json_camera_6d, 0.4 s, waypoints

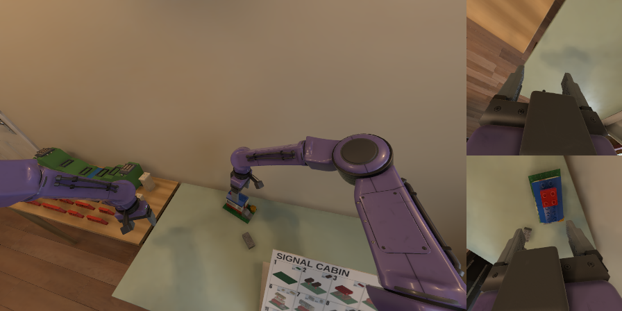R 34 165 704, 0 75 66, 57 -55 62, 80. L -370 279 637, 0 76 65, 98 -13 15, 73. Base. Camera 769, 0 -76 -65
{"right": {"position": [0.034, 0.165, 0.704], "rotation": [-0.824, -0.375, 0.424, 0.566, -0.548, 0.616], "gripper": 0.080}, "left": {"position": [-0.370, 0.279, 0.637], "rotation": [-0.203, -0.639, 0.742, 0.979, -0.132, 0.154], "gripper": 0.073}, "base": [0.000, 0.000, 0.000]}

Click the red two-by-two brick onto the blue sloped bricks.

{"right": {"position": [0.080, 0.195, 0.636], "rotation": [-0.825, -0.368, 0.429, 0.565, -0.542, 0.622], "gripper": 0.080}, "left": {"position": [-0.369, 0.279, 0.637], "rotation": [-0.203, -0.639, 0.741, 0.979, -0.132, 0.155], "gripper": 0.073}, "base": [0.000, 0.000, -0.001]}
